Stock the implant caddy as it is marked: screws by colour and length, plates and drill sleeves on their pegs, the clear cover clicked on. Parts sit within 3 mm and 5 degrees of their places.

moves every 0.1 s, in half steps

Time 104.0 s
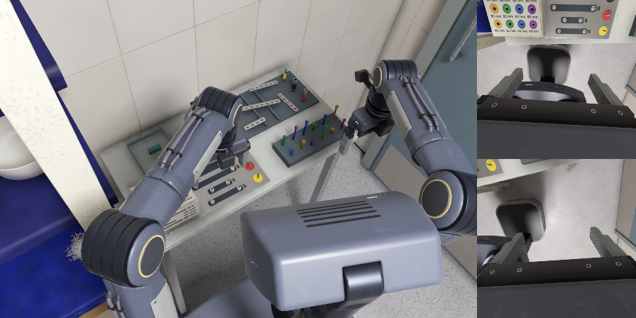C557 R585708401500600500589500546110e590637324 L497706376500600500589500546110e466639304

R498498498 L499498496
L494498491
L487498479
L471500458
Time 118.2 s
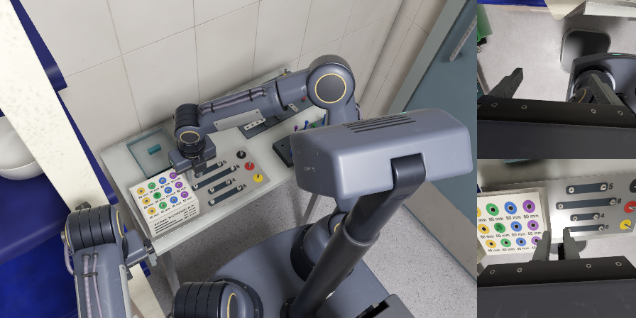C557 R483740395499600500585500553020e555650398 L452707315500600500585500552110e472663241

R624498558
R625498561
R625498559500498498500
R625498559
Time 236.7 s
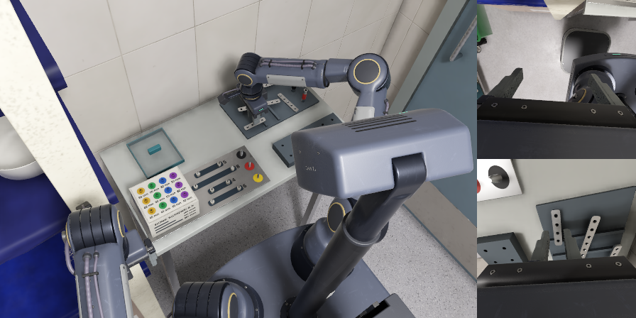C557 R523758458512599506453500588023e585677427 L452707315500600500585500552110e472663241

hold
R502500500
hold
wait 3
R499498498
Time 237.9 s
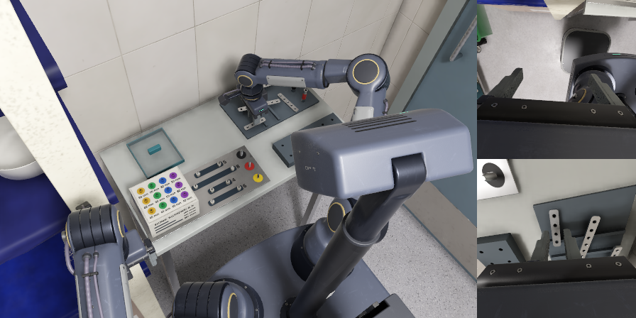C557 R523760458512599507453500588023e585677428 L452707315500600500585500552110e472663241

R505510497
R505520497
R504526499500500498500
R504524499
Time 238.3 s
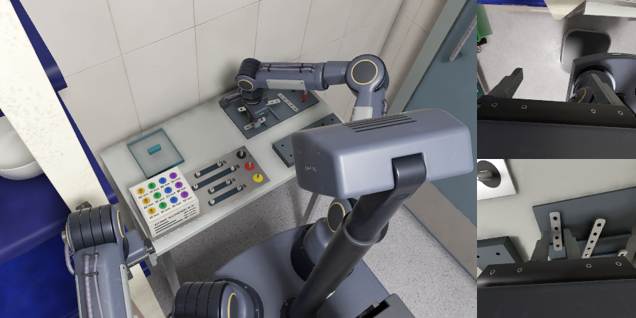C557 R523764458513599507453500588023e585678428 L452707315500600500585500552110e472663241

R504518499
R504510499
hold
hold
R500498500500500500477
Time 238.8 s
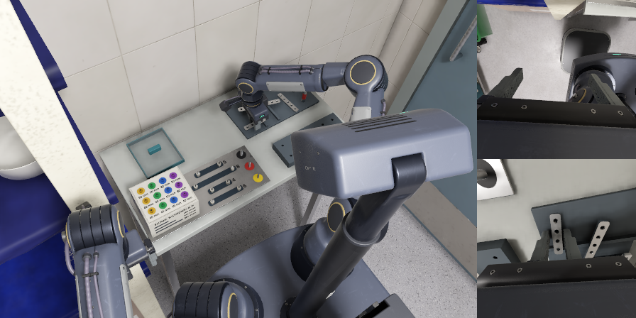C557 R524766458513599507453500588023e585680429 L452707315500600500585500552110e472663241

hold
hold
hold
hold
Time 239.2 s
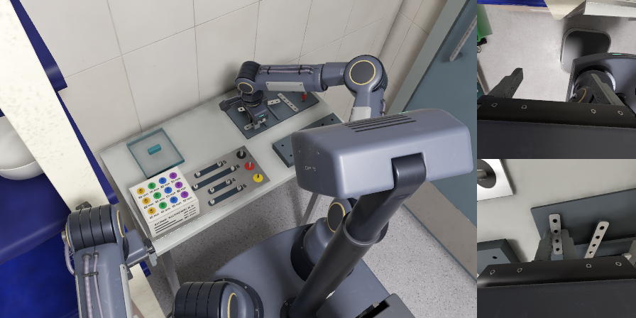C557 R524766458513599507453500588015e584680429 L452707315500600500585500552110e472663241

hold
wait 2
R501486496
R497472487500500502500
R483464461499498504500e502482490
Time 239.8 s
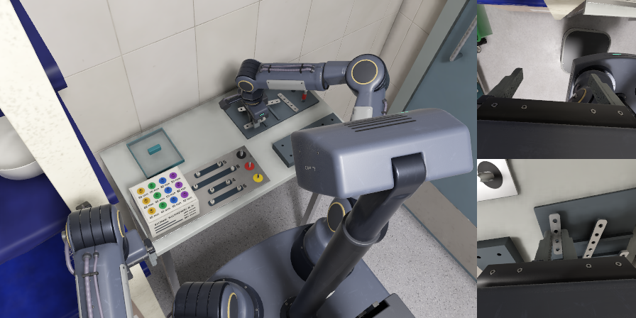C557 R523763457512599507453500588015e585678428 L452707315500600500585500552110e472663241

R470468431497498503500e497480489
R458474405497498505500e486476488
R448478386496496507500e479476486
R445488377494496509500e471482491
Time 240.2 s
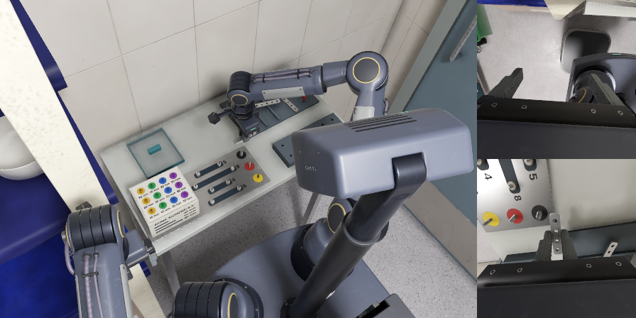C557 R513758436508600505450500587015e583673425 L452707315500600500585500552110e472663241

R445496377494496509500e462490495
R443500374494496509500e454492495
R448502380494496507500e450496495
R454504396496496507500e450500495
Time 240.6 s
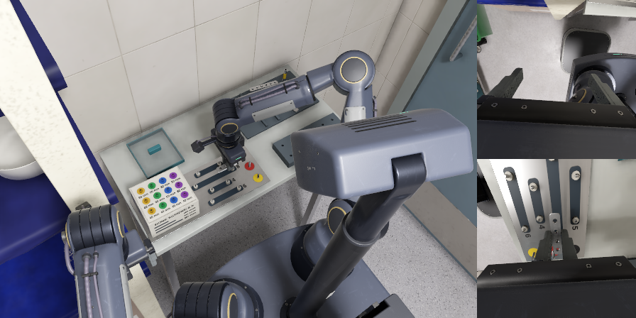C557 R502758411503600501448500585015e573671424 L452707315500600500585500552110e472663241

R463508416496498507500
R478512447
R489516470
hold
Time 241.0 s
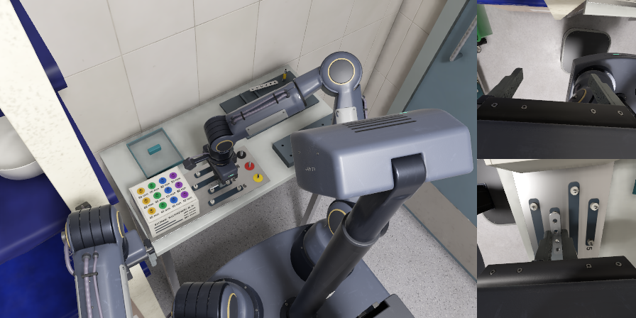C557 R497761401500600500448500585015e566672424 L452707315500600500585500552110e472663241

hold
R502498500
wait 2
R502502499
R502506499
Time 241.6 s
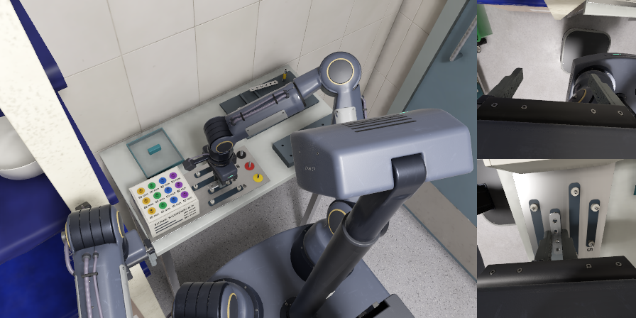C557 R497762401500600500448500585015e565672424 L452707315500600500585500552110e472663241

R502510499
R502514499
R502516499
R502514500
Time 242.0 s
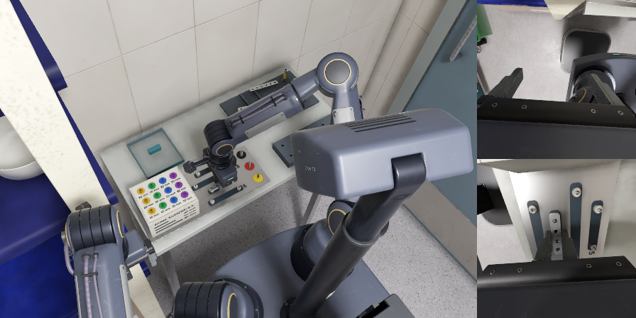C557 R497765401500600500448500585015e564673424 L452707315500600500585500552110e472663241

R502512499
R502508499
hold
R502502499
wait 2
R502502499500500498510
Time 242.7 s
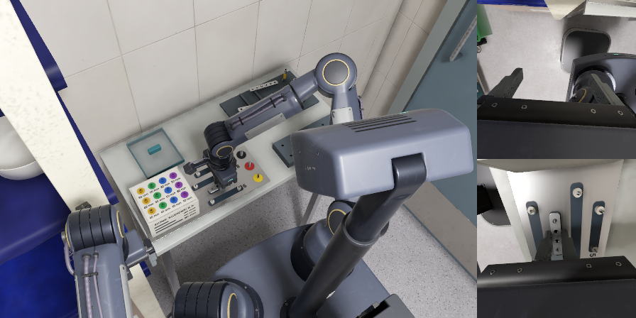C557 R497766401500600500448500585015e564674425 L452707315500600500585500552110e472663241

R502502499500500498507
hold
hold
hold
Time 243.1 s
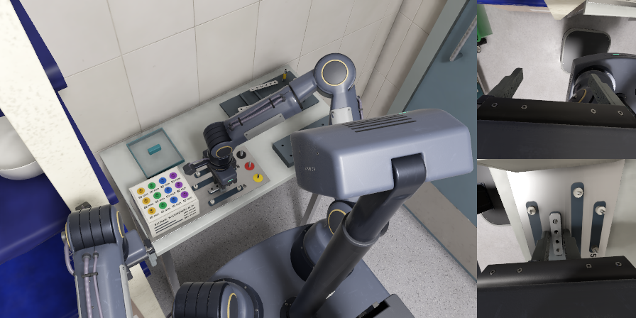C557 R497766401501600500448501585022e563674425 L452707315500600500585500552110e472663241

hold
R502492500
R502480500
R507470514
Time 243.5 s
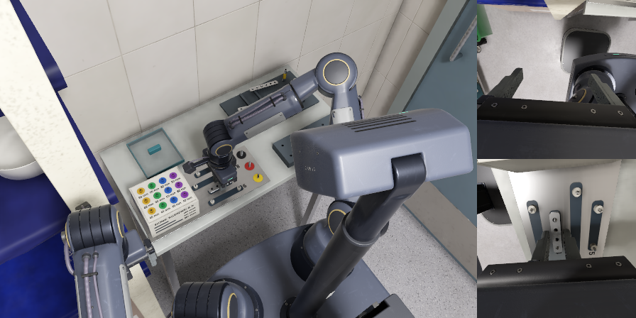C557 R497764401501600500448500585022e564673424 L452707315500600500585500552110e472663241

R515468537500502500500
R528474567500506502500e554496506
R539482592500508502500e566502508
R547490609500510500500e564506508
